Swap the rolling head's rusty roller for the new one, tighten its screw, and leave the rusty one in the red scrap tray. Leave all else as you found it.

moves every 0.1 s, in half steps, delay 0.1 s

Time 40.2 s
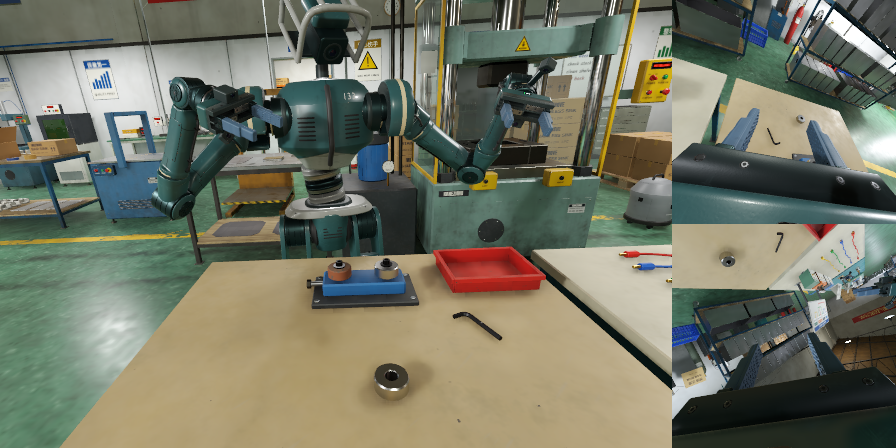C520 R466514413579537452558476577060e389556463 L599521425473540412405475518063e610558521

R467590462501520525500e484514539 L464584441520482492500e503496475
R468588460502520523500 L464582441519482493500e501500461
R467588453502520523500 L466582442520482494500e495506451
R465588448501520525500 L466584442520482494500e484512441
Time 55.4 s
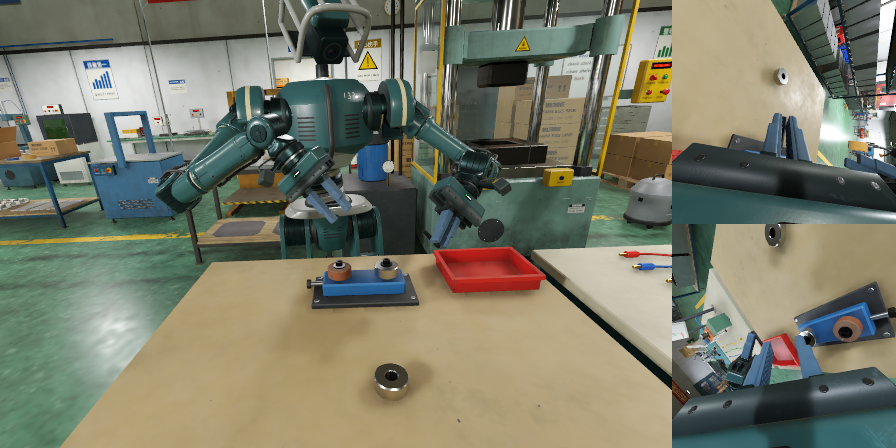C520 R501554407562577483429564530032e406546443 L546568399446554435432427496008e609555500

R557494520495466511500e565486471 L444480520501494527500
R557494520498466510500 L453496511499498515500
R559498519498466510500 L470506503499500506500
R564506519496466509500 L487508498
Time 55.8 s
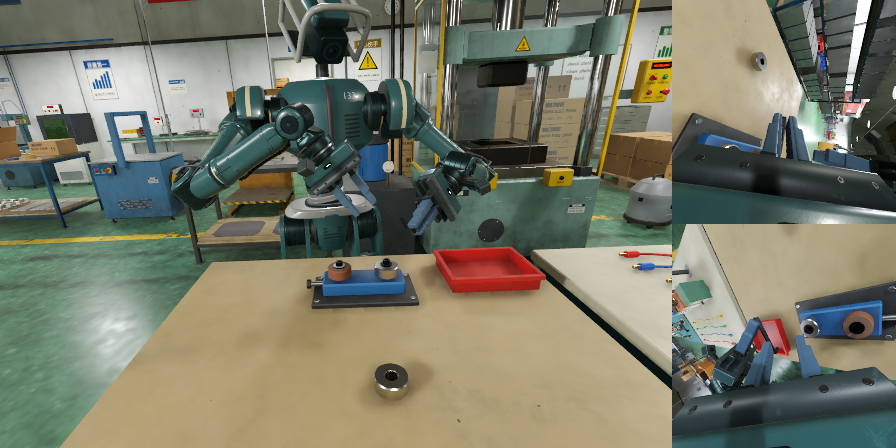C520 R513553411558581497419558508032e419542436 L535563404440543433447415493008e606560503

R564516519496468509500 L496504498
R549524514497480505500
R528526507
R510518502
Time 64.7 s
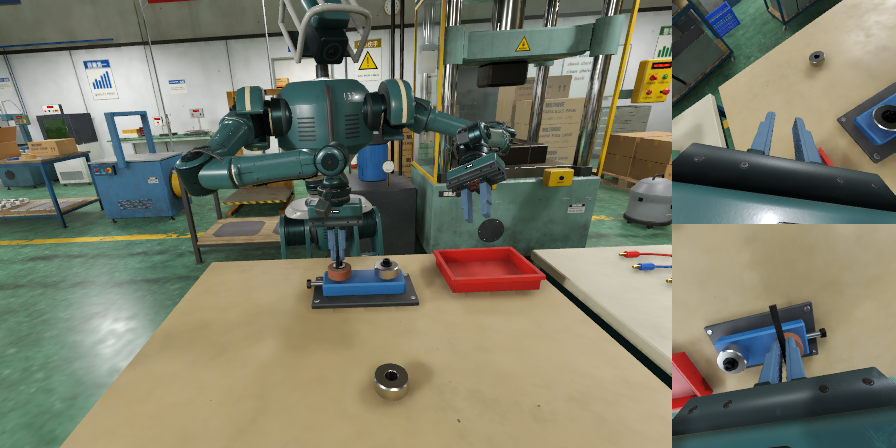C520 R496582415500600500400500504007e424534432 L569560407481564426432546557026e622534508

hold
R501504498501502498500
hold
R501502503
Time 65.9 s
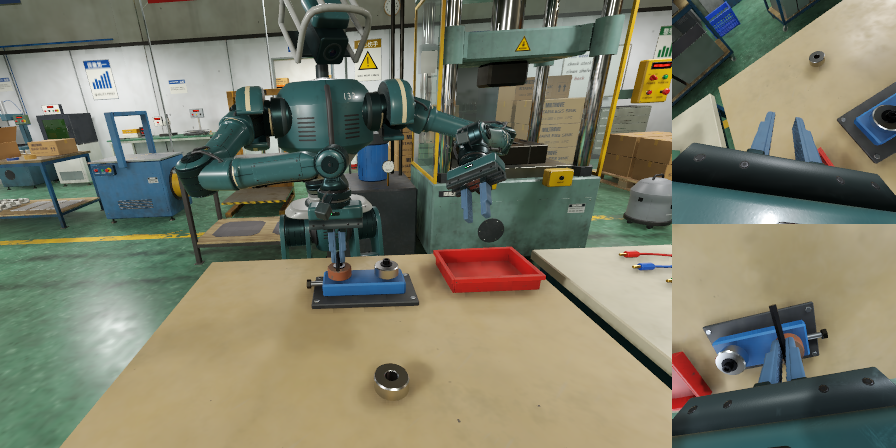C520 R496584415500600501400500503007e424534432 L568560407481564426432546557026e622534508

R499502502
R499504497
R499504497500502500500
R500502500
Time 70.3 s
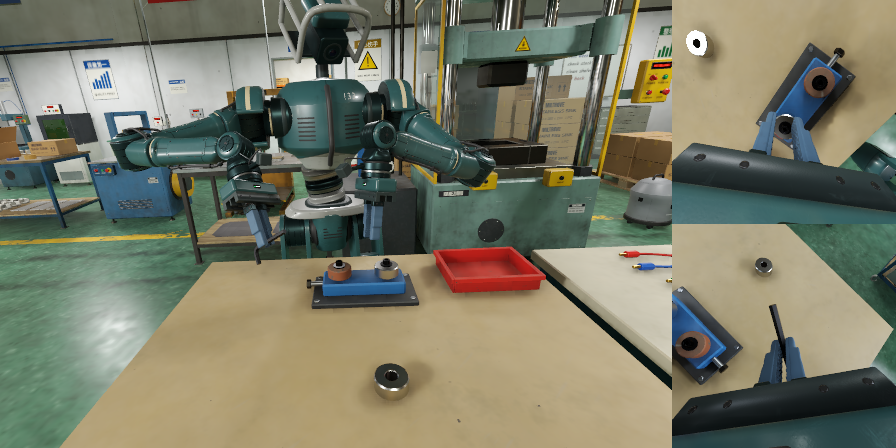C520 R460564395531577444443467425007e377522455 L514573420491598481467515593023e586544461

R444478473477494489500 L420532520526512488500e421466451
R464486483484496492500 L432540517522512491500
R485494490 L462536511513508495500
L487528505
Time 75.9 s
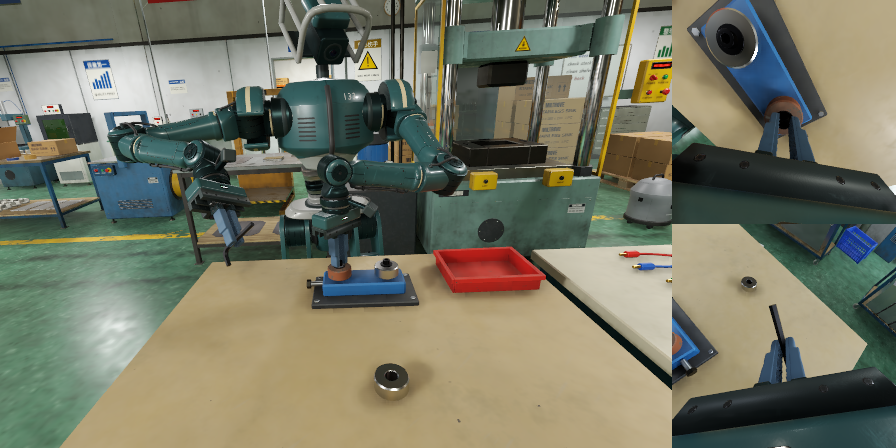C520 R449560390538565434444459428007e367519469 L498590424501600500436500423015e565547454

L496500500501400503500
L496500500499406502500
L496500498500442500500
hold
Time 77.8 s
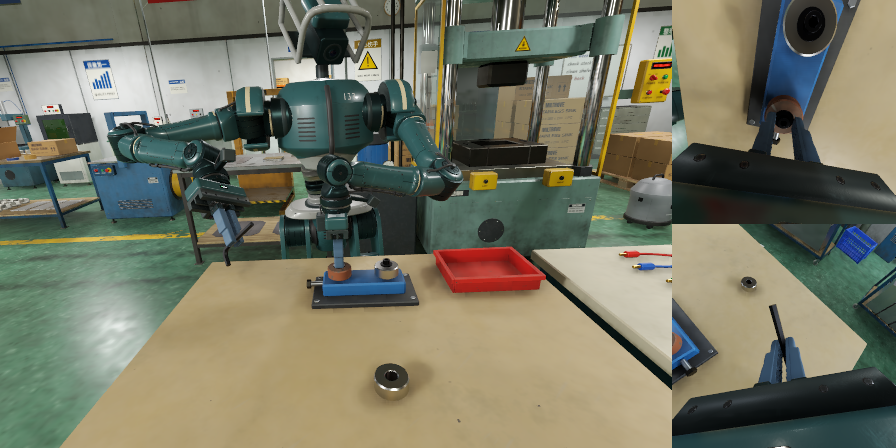C520 R449560390538565434444459428007e367519469 L497590424500600500496500400024e564550455

L498500499500586500500
L500500500500602500500
L500500500500606500500
L502500501500606500500
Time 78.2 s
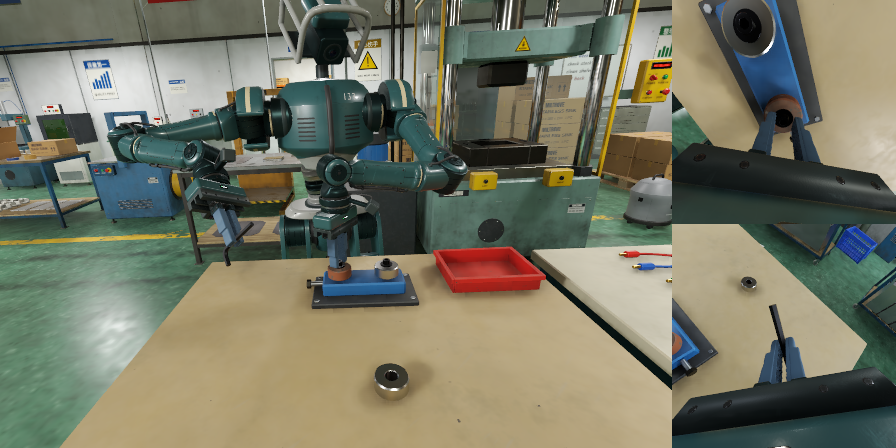C520 R449560390538565434444459428007e367519469 L497590424500600500437500422024e565546453

L500500500500606500500
L500500500500606500500
L500500500500606500500
L500500500499606502500
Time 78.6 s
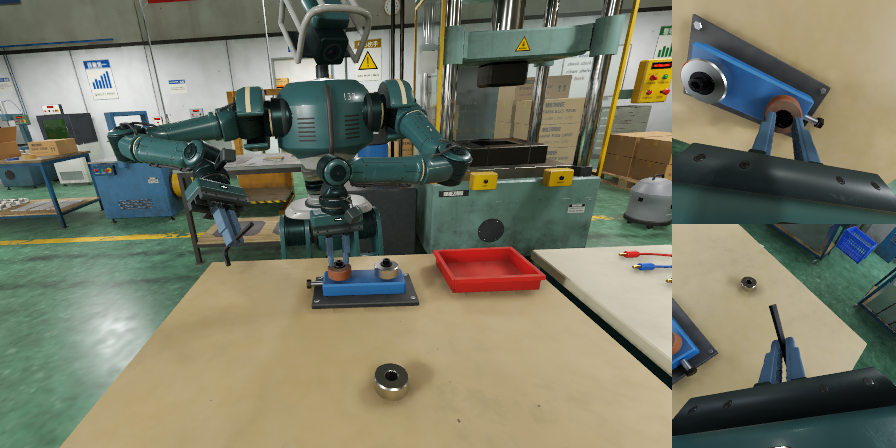C520 R449560390538565434444459428007e367519469 L497590424500600500401500489024e567540451

L500500500499606502500
L502500501500606500500
L500500500500606500500
L500500500500606500500
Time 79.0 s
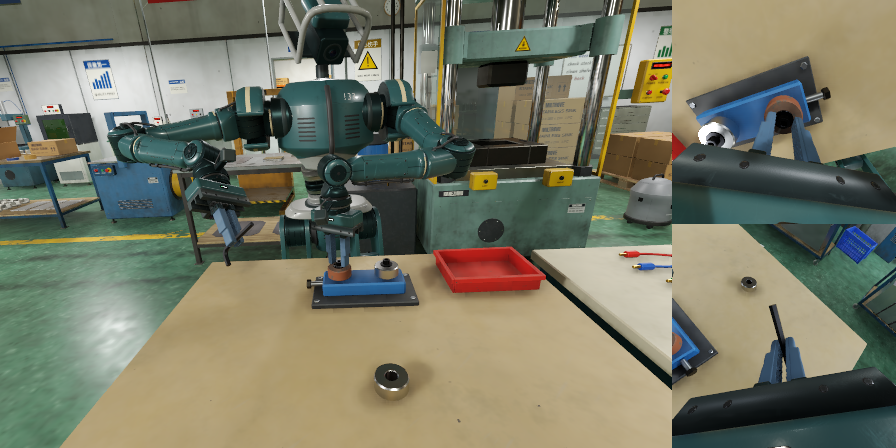C520 R449560390538565434444459428007e367519469 L497590424500600500422500563024e568536449

L500500500500606500500
L500500500500606500500
L500500500499606502500
L500498500499606502500
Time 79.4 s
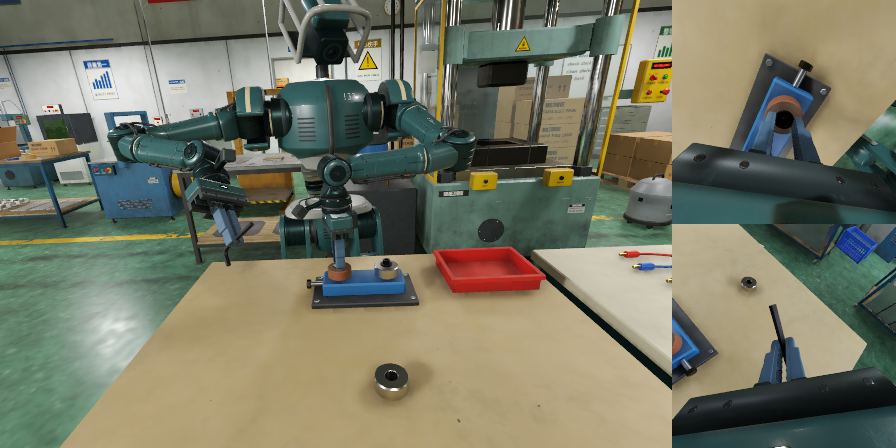C520 R449560390538565434444459428007e367519469 L497590424500600500489500599024e568531448

L502500501500606500500
L500500500500606500500
L500500500500606500500
L500500500500606500500
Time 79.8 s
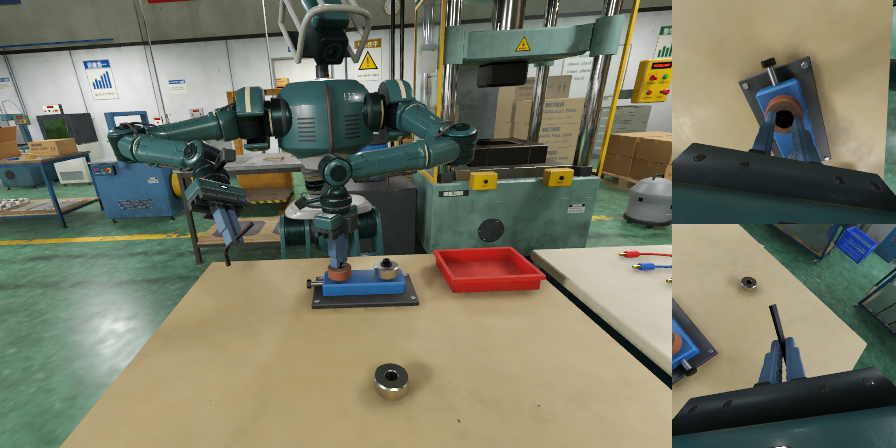C520 R449560390538565434444459428007e367519469 L497590424500600500562500578024e569528447

L500500500500606500500
L499500502500606500500
L500500500500606500500
L500500500500606500500
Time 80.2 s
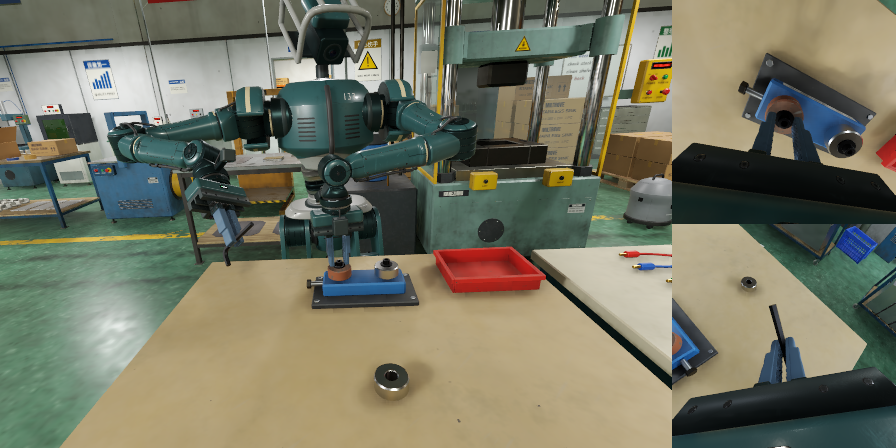C520 R449560390538565434444459428007e367519469 L497590424500600500599500512024e568525446

L500500500500606500500
L500500500500606500500
L500500500500604500500
L500500500500572500500
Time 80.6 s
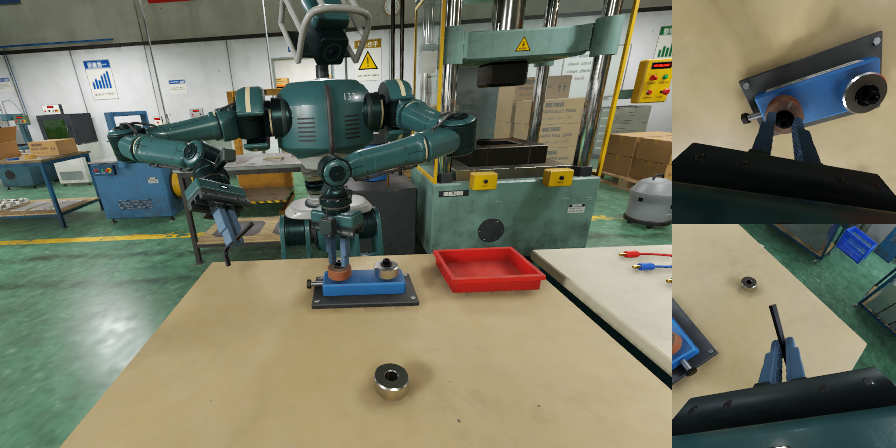C520 R449560390538565434444459428007e367519469 L497590424500600500579500438024e568522446

L500500500500530500500
hold
hold
L500500500500500500476
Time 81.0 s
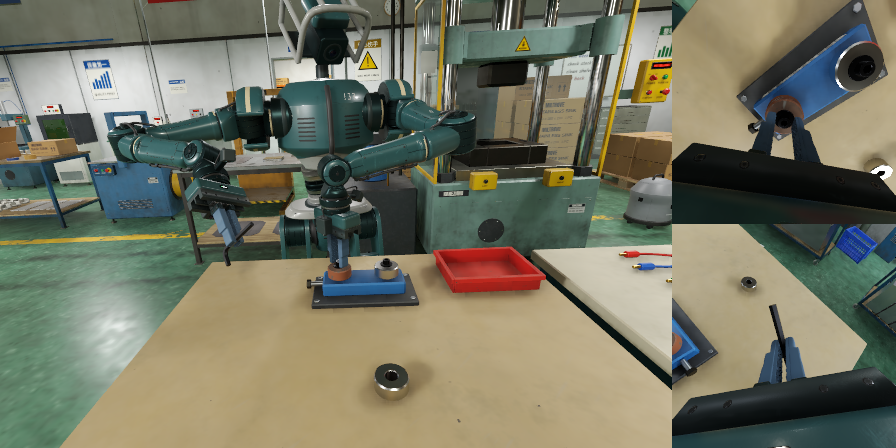C520 R449560390538565434444459428007e367519469 L497590424500600500563500422024e568521445

hold
hold
hold
L500500500500482500500
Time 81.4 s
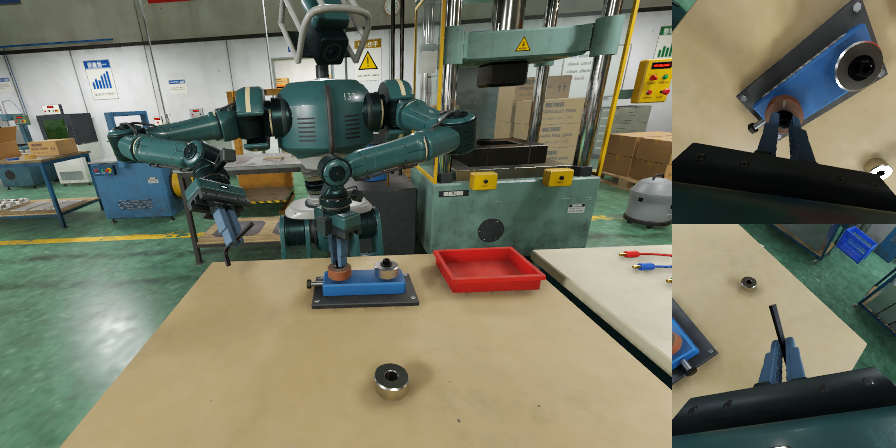C520 R449560390538565434444459428007e367519469 L497590424500600500562500422015e568521445

L500500500500442500500
L500500500500408500500
L500500500500396500500
L500500500500394500500
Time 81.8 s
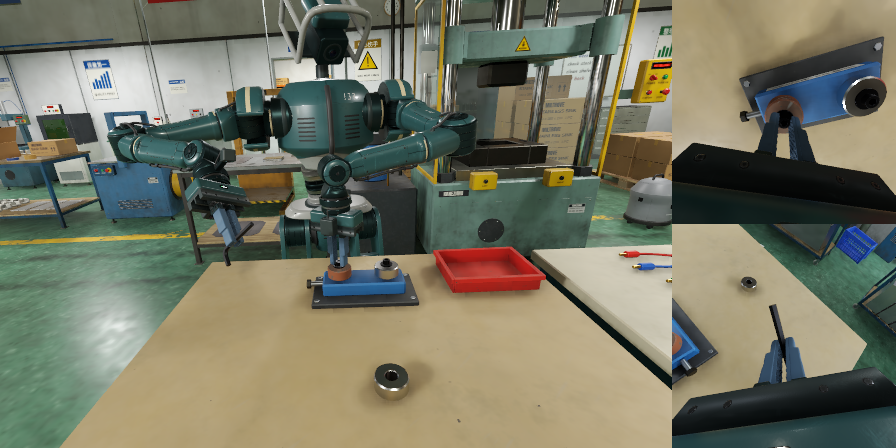C520 R449560390538565434444459428007e367519469 L497590424500600500591500459015e568522446

L500500500500392500500
L500500500500392500500e500522504
L500500500500392500500
L500500500500392500500
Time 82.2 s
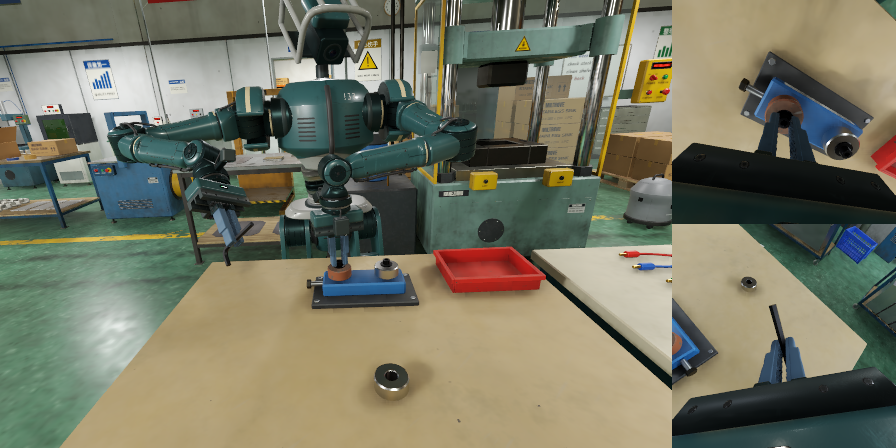C520 R449560390538565434444459428007e367519469 L497590424500600500593500536015e568525446

L498500499500394500500
L498500499500394500500
L498500499500392500500
L498500499500392500500
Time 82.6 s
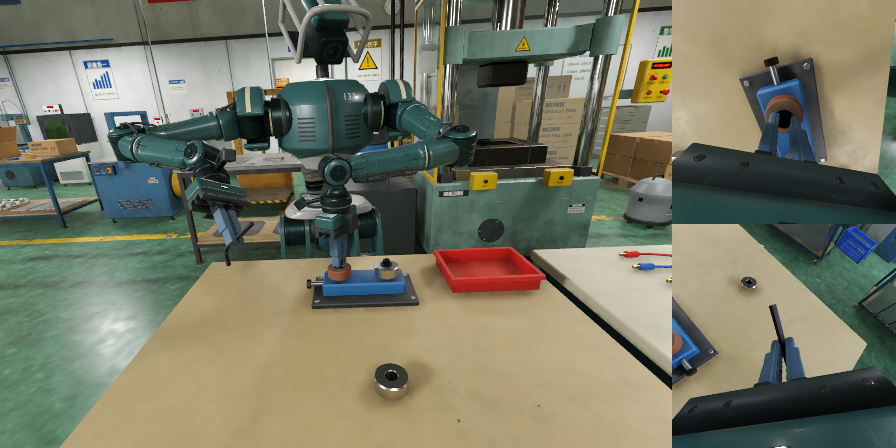C520 R449560390538565434444459428007e367519469 L497590424500600500540500592015e569529447

L498500499500392500500
L498500499500392500500
L498500499500392500500
L498500499500394500500
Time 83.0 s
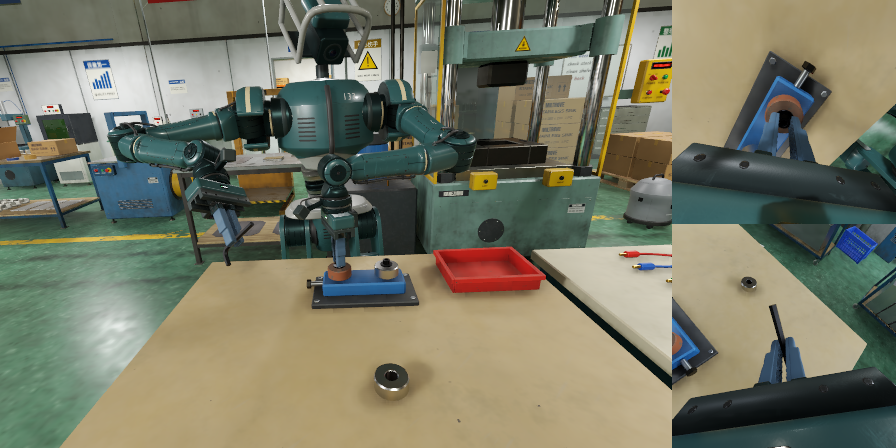C520 R449560390538565434444459428007e367519469 L497590424500600500463500593015e568532448

L498500499499392502500
L498500499499392502500
L498500499500392500500
L498500499500394500500
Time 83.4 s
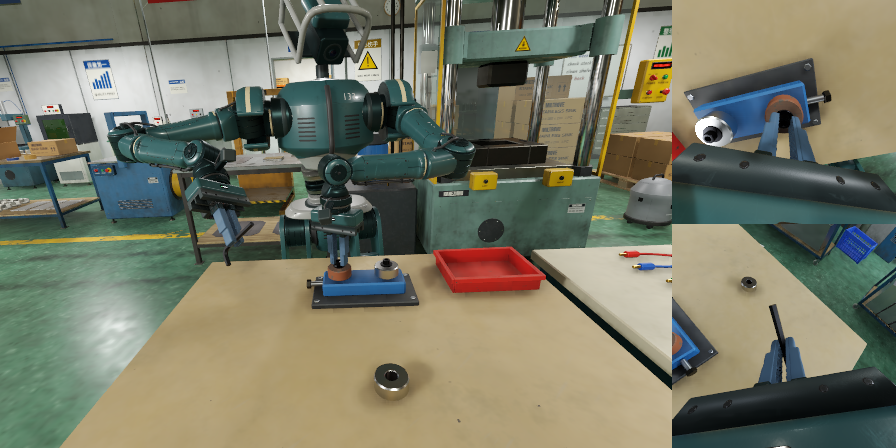C520 R449560390538565434444459428007e367519469 L497590424500600500408500538015e568536449

L498500499500394500500
L499500497500392500500
L499500497500392500500
L499500497500392500500
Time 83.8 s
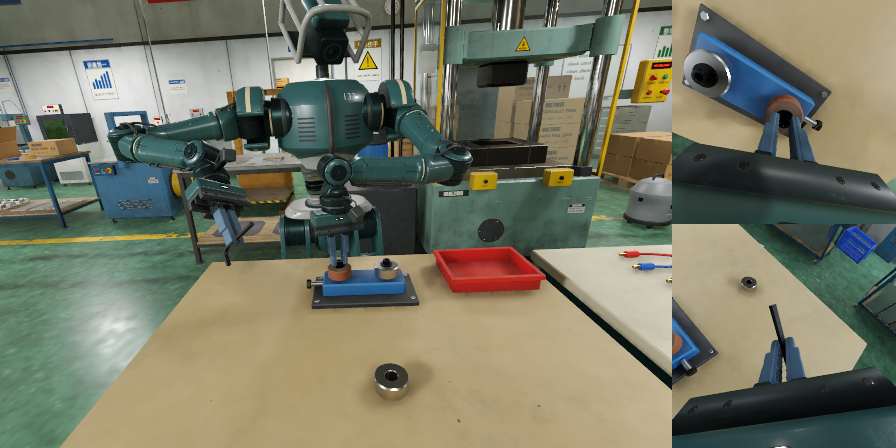C520 R449560390538565434444459428007e367519469 L497590424500600500408500461015e567540451

L499500497500392500500e491532514
L499500497500392500500
L499500497500392500500
L499500497500410500500
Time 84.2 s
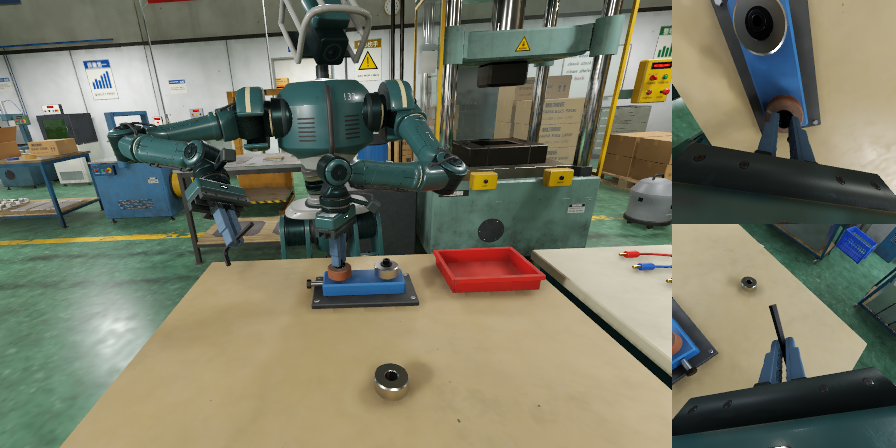C520 R449560390538565434444459428007e367519469 L497590424500600500463500407015e565546453

L499500497499450502500
hold
L499500497500498500500
hold
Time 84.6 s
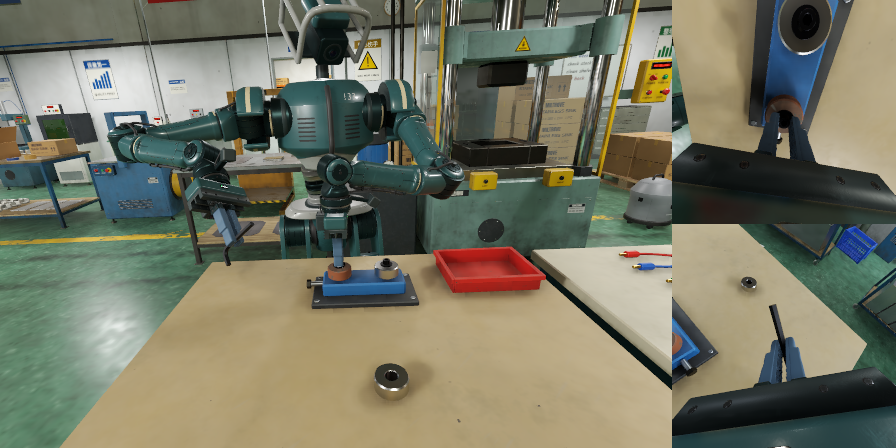C520 R449560390538565434444459428007e367519469 L497590424500600500494500400015e564549455

hold
L499500497499500502510
L499500497499500502508
L500502500500502500500
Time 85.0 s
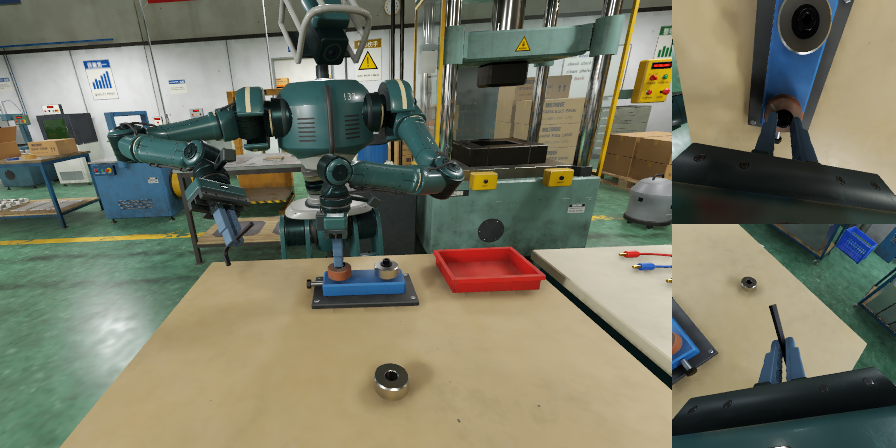C520 R449560390538565434444459428007e367519469 L497589424499600500495500400024e564549455

hold
L500500500500506500500
L500498500500520500500
L500498500498544499500
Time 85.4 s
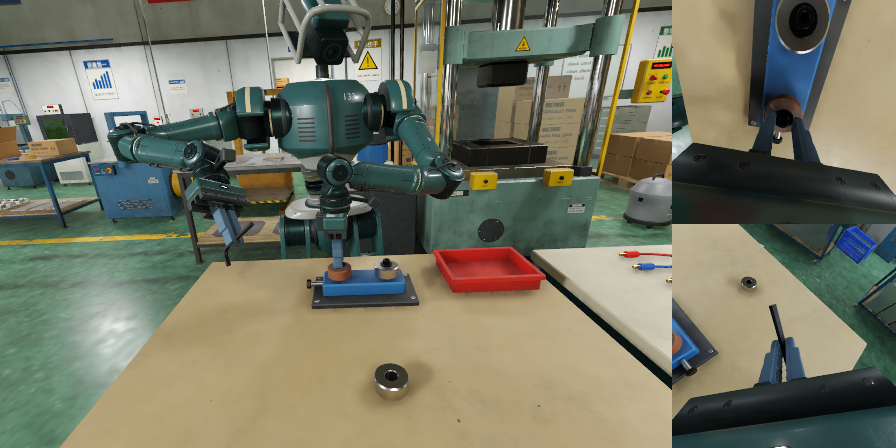C520 R449560390538565434444459428007e367519469 L497590424500600500491500400023e564549455

L500498500498578499500
L500498500500602500500
L500500500500610500500
L500500500500612500500
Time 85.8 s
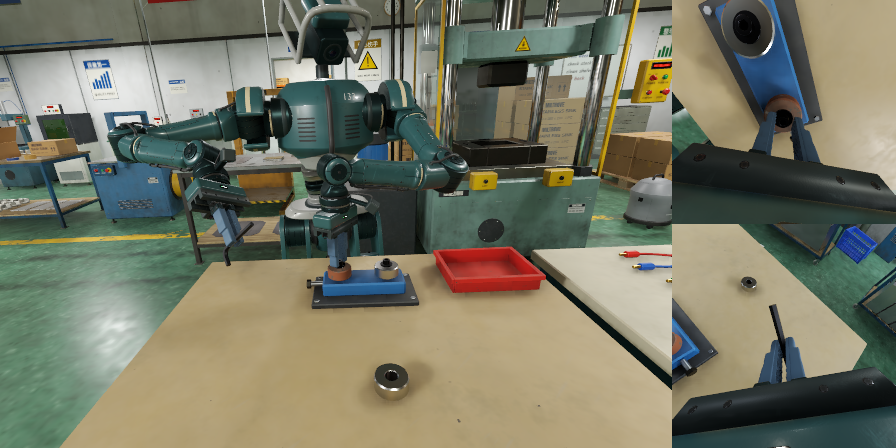C520 R449560390538565434444459428007e367519469 L497589423500600500436500423023e566545453

L499500502500614500500
L500500500500614500500
L502500501500612500500
L502500501500612500500
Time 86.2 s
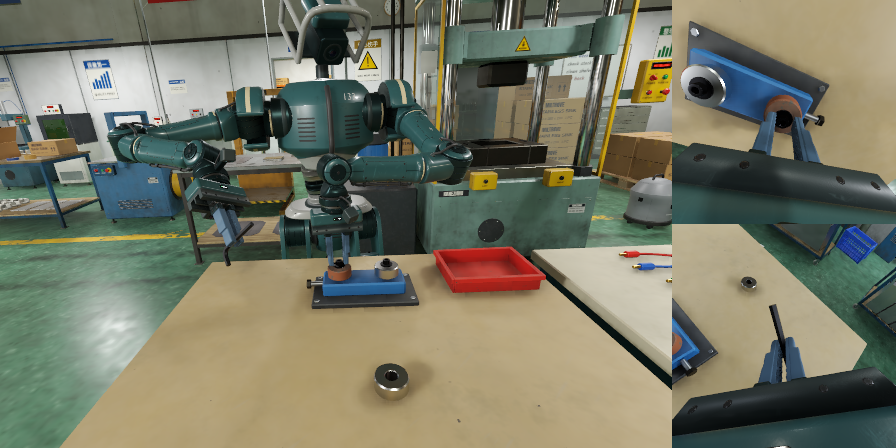C520 R449560390538565434444459428007e367519469 L497589424500600500400500496023e567539450

L500500500499612502500
L500500500499612502500
L500500500500612500500
L500500500500614500500
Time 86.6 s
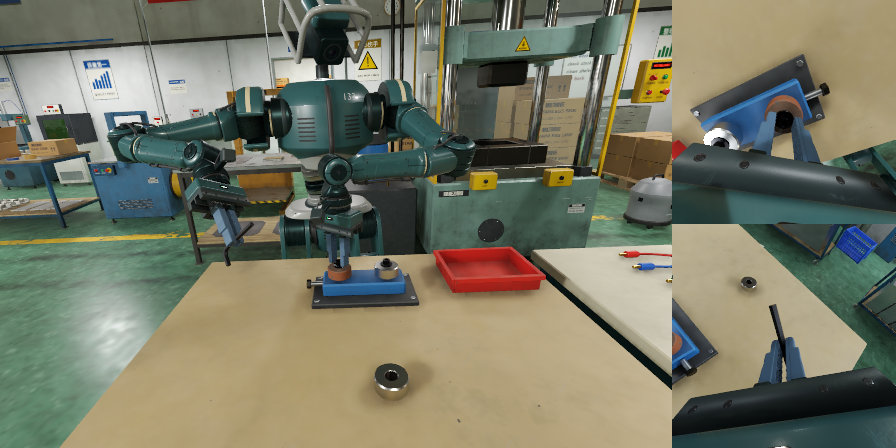C520 R449560390538565434444459428007e367519469 L497589424499600500429500571023e568534449

L500500500500614500500
L500500500500612500500
L500500500499612502500
L500500500499614502500
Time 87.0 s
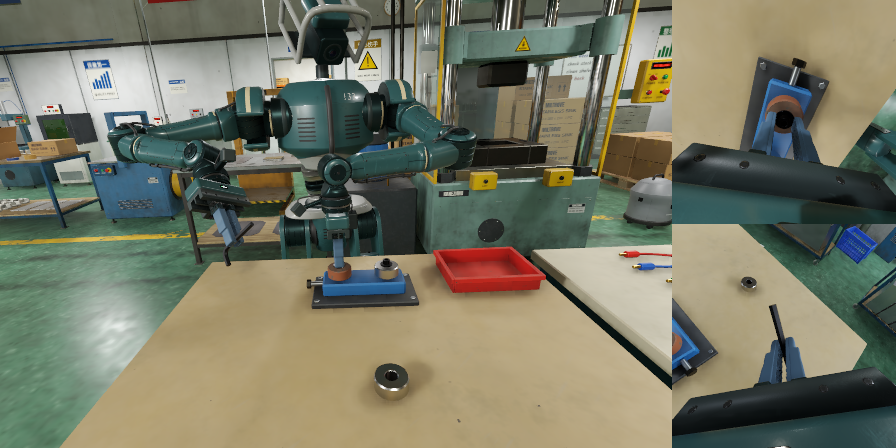C520 R449560390538565434444459428007e367519469 L497589424500600500505500600023e568530447

L500500500500614500500
L499500502500612500500
L500500500500612500500
L502500501500612500500
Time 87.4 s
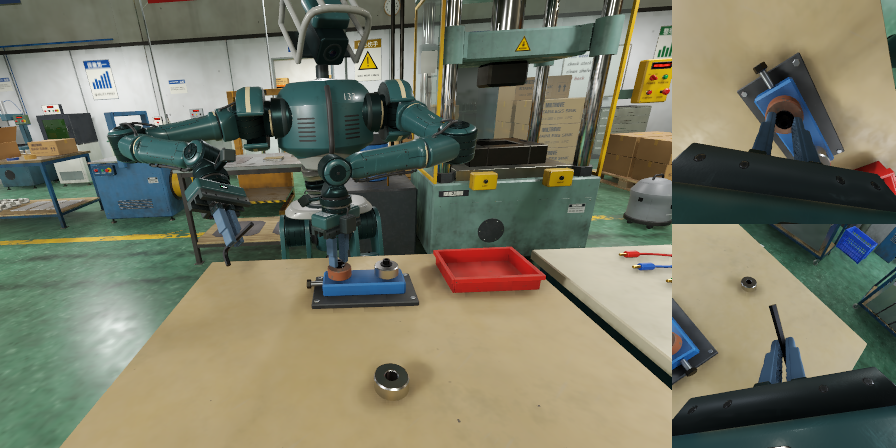C520 R449560390538565434444459428007e367519469 L497589424499600500577500564023e568527447

L500500500500612500500
L500498500500614500500
L500500500500614500500
L500500500500612500500
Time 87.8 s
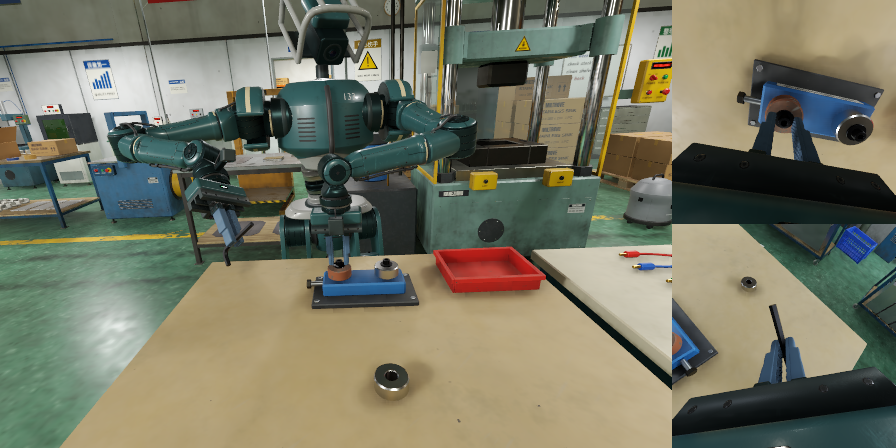C520 R449560390538565434444459428007e367519469 L497589424500600500599500486023e568524446

L500500500499612502500
L500500500500596500500
L500500500500554500500
hold
